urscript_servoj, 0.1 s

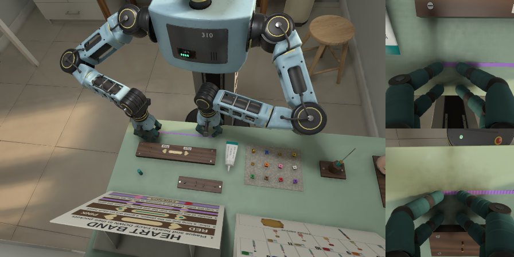R joints 48 58 -71 134 63 -92 -24, 325 -176 15, 0 0 -100, -10 100 0, 16, tips 19 -16 131, 19 16 131, -19 16 131, -19 -16 131. L joints 62 33 -92 134 -118 94 16, 262 59 16, 0 0 -100, 10 -100 0, 16, tips 19 16 131, 19 -16 131, -19 -16 131, -19 16 131. Torso joints 635. Base. Camera 726 203 862, -46 -22 -86, -26 96 -10
servoj([0.8443, 1.0154, -1.2360, 2.3306, 1.0979, -1.6081, -0.4254]) # right
rq_move(218) # right
set_thumb([0.019, -0.016, 0.131]) # right
set_index([0.019, 0.016, 0.131]) # right
set_middle([-0.019, 0.016, 0.131]) # right
set_ring([-0.019, -0.016, 0.131]) # right
servoj([1.0908, 0.5823, -1.5973, 2.3369, -2.0679, 1.6422, 0.2717]) # left
rq_move(219) # left
set_thumb([0.019, 0.016, 0.131]) # left
set_index([0.019, -0.016, 0.131]) # left
set_middle([-0.019, -0.016, 0.131]) # left
set_ring([-0.019, 0.016, 0.131]) # left
set_torso([0.635])
set_base([0.000, 0.000, 0.0000])

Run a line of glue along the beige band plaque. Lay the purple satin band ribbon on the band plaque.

servoj([0.8407, 1.0043, -1.2418, 2.3250, 1.0882, -1.6063, -0.4211]) # right
rq_move(238) # right
set_thumb([0.019, -0.011, 0.131]) # right
set_index([0.019, 0.013, 0.131]) # right
set_middle([-0.019, 0.011, 0.131]) # right
set_ring([-0.019, -0.013, 0.131]) # right
servoj([1.0871, 0.5682, -1.6016, 2.3244, -2.0741, 1.6398, 0.2743]) # left
rq_move(236) # left
set_thumb([0.019, 0.012, 0.131]) # left
set_index([0.019, -0.013, 0.131]) # left
set_middle([-0.019, -0.012, 0.131]) # left
set_ring([-0.019, 0.013, 0.131]) # left
set_base([0.000, 0.000, -0.0003])
